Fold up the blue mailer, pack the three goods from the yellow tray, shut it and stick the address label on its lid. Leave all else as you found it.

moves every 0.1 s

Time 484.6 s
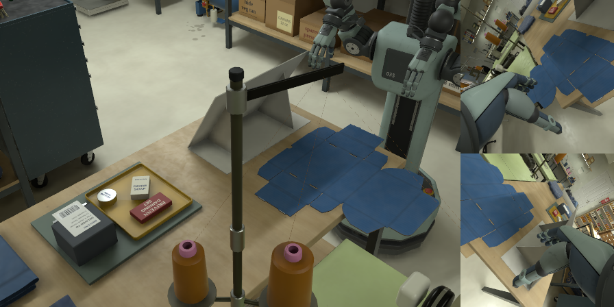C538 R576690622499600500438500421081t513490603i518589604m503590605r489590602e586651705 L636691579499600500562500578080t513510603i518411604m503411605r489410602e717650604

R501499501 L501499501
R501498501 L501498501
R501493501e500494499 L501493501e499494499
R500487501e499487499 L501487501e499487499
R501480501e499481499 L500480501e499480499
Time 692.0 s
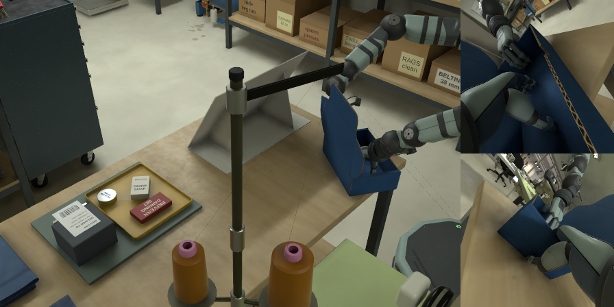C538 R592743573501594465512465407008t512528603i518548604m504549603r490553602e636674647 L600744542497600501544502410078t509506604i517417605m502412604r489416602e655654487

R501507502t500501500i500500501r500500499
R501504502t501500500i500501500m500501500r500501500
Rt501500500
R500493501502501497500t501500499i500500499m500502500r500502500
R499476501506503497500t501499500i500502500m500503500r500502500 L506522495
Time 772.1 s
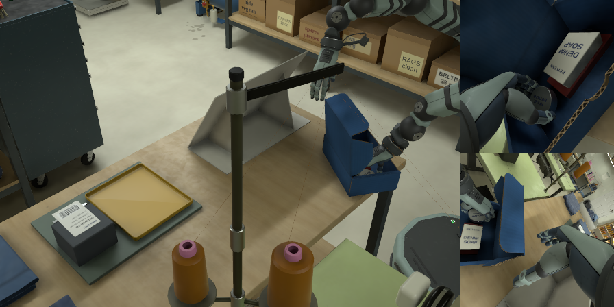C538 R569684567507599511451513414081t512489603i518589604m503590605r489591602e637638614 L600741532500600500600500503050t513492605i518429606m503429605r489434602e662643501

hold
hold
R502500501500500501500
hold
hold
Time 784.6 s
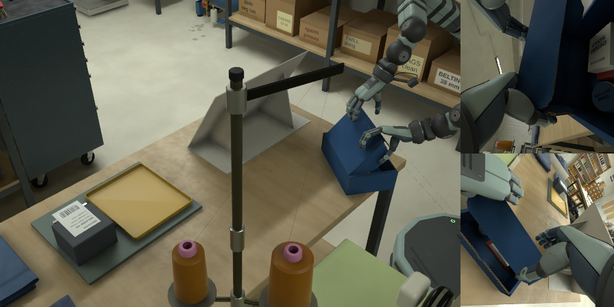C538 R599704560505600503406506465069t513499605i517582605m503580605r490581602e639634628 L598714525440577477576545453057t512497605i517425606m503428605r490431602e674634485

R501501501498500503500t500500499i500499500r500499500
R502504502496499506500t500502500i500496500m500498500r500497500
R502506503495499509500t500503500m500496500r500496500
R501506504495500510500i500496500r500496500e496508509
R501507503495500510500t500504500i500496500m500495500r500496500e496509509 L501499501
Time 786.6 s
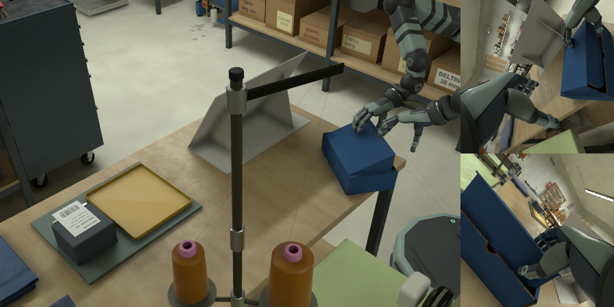C538 R603722562468593484413464465056t513506605i518575605m503574605r490570602e633646632 L610694511476597495582517445074t513503605i517417606m503415605r489415602e700620475

R511502501507503485500t500497500i500504500m500503500r500504500e502494493 L521500478508498485500t500498500m500505500r500505500
R513503502507502486500i500504500r500504500 L520503484506497488500
R514505503506502488500i500503500 L519505493504497492500t500496500i501501499m500505500r500505500
R513507503505501489500t500496500i500503500m500501501r500506500 L519507500501496495500t500499500i501501499m500501500r500502500
R511509503505501490500i500502500 L518507504499496498500t500494501i500496499m500501500r500501500
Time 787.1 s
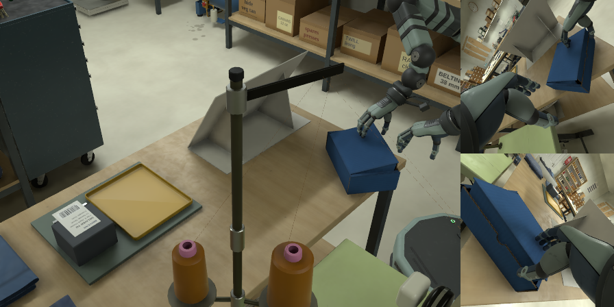C538 R610724563490599496406489466066t513502605i518580605m503581605r490576602e634643628 L620697504495600503587506451065t513500605i518424608m503421605r489422602e707622471

R510511503504500491500i500500501 L518508505499496499500t499500500i500490498m500501500r500501500
R508510502503500493500i500498500m500496500 L518509504499495499500t500497500i500494498m500505500r500505500e507502495
R504506501m500495500 L517508504499495499500t500499499i500501498
R502495501m500495501 L517508504499496498500t500495500i500506499m500505500r500505500
R501482501m501494501 L518508504499496498500t500497500i500505499m500505500r500505500
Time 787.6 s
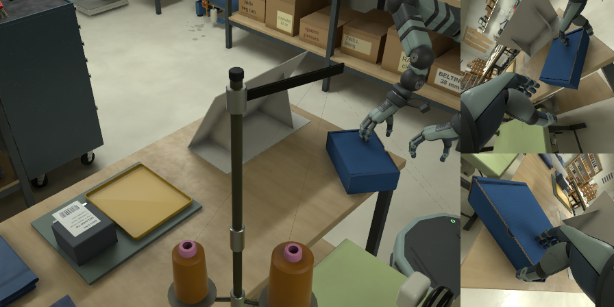C538 R613727564499600500406499467067t513500605i518579605m503580605r490579602e634643627 L629701506497600501591503458059t513496605i517423606m503426605r490427602e711622469

R500467501m501497500 L518508505499495499500t500496500i500506499m500505500r500505500
R500455501500500500500m500501500e511478510 L518508505500495499500i500508500m500505500r500505500
R501459501 L518508504500496499500t500494500i500510500m500505500r500505500
R500478500 L518508504499496499500t500497500i500505500m500505500r500505500
L514506503499496499500t500496500i500504500m500505500
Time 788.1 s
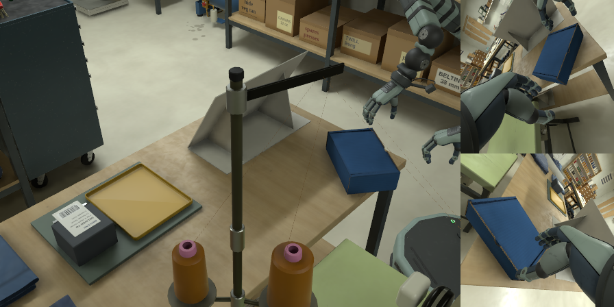C538 R613710564499600500406499467067t513500605i518579605m503579606r490579602e638634631 L638706507499600500594501465043t513490605i517434606m503434605r490435602e715621468

L507503502t500496500i500503500
Lt500496500
Lt500498500i500502500m500501500
R502499501 Lt500492499i500505499m500503499
Lt500499500i501500500m500499500
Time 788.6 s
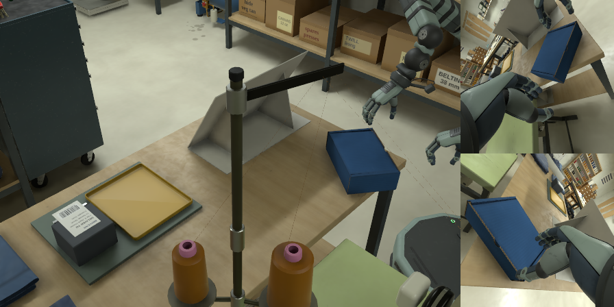C538 R613710564500600500406500467067t513500605i518579605m503579606r490579602e638634631 L640707508500600500594500467034t513484605i517438605m503438605r490436602e715621468

R501499501 Li500499500m500499500
L500499502
Lt500501500i500499500
hold
hold
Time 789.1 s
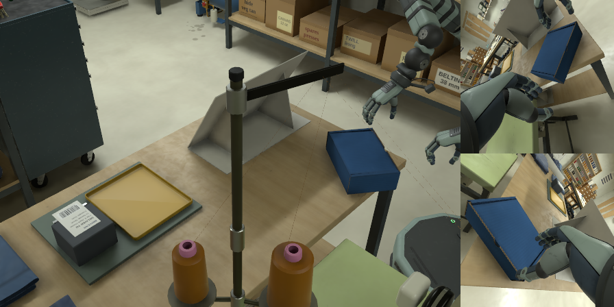C538 R613710564500600500406500467067t513500605i518579605m503579606r490579602e638634631 L640707508500600500594500467035t513485605i518437605m503437605r490436602e715621469

R502497521498495502500i500497500m500499499r500499500
R502494541497489505500t499504499i500494500m500496499r500495500
R502493552496486507500t499504500i500494500m500495500
R502494553496486506500t500505500i500494500m500494500r500495500e522527581
R502494551496486506500t500505500i500494500m500495500r500495500e531536581
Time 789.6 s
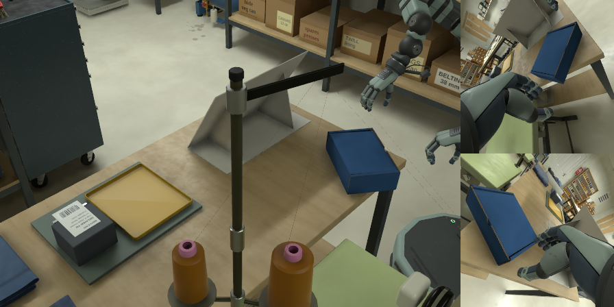C538 R613708582492600495413491451057t513504605i518572605m503574605r490574602e645640659 L640707508500600500594500467035t513485605i518437605m503437605r490436602e715621469

R502493550496486506500t500506500i500493500m500494500r500494500e541542576
R502493550496486507500t500508500m500492500r500492500
R502494547497487506500t500510500i500495500m500495500r500495500
R502496530498491504500t500504500i500495500m500495500r500495500
R501498511t500503500m500495500r500495500
